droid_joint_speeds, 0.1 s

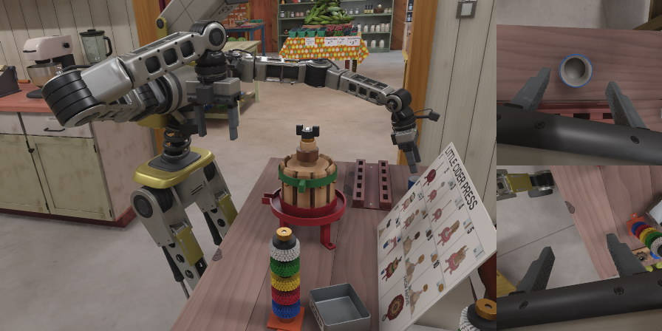R joints 120 63 -88 128 -62 103 -26, 303 -226 1107, 1 0 -100, 100 8 1, 71. L joints 83 31 -97 47 -94 60 22, 660 303 874, 33 2 -94, 5 -100 0, 76. Torso joints 408. Base. Camera 802 -896 1394, -49 77 -41, 86 51 -6

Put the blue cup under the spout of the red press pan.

[0.00, 0.03, 0.00, 0.03, 0.00, 0.00, 0.00, 0.36, -0.14, -0.24, 0.03, -0.45, 0.03, -0.08, -0.10, 0.31, -0.001, 0.000, 0.000, 0.00]
